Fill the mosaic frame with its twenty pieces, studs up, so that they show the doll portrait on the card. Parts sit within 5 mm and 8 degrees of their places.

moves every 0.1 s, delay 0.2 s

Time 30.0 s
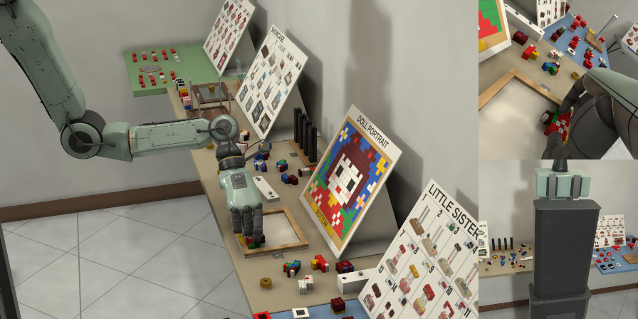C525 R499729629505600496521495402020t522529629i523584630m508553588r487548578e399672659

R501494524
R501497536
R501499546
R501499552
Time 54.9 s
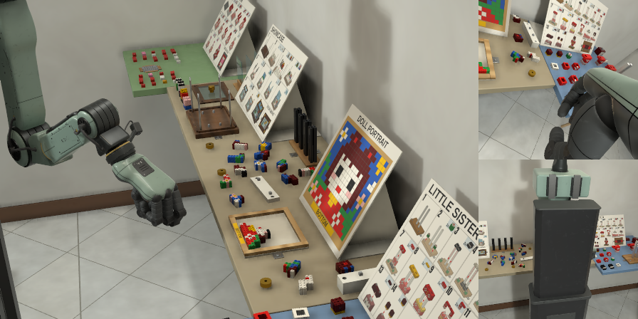C525 R449698592501600501578500438009t522537629i523577631m508552589r487549579e365676661

hold
B500500507
B500500520
B500500534
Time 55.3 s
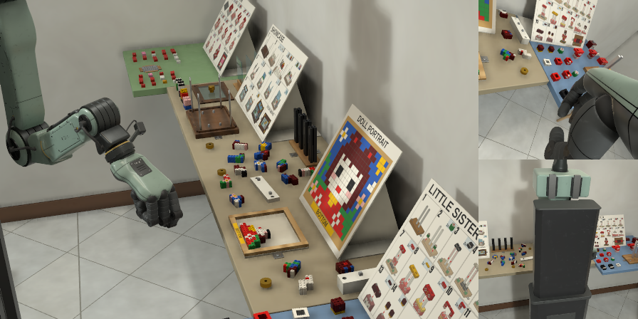C525 R449698591501600500577500436009t522537629i523577631m508552589r487549579e365676661

R500500501 B500500540
B500500536
B500500524
B501500510
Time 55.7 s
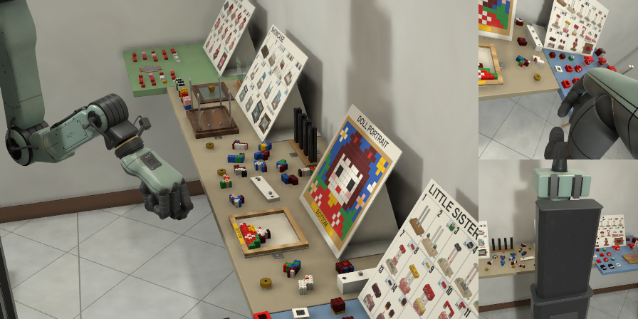C525 R455698602501600500583500444009t522537629i523577631m508552589r487549579e364676663

B509500501
R500500499 B520500499
B532500499
B542500500
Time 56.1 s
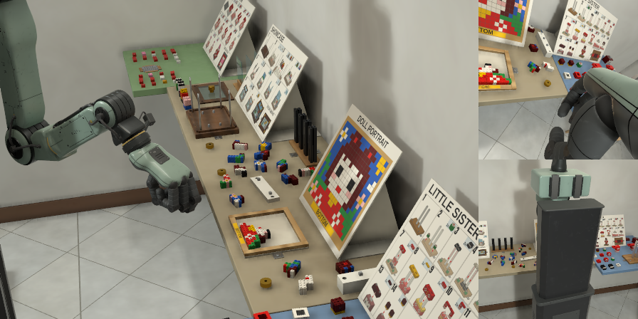C525 R458698606501600500585499447009t522536629i523577631m508552589r487549579e368676664

B549500500
B552500500
B553500500
B550500501
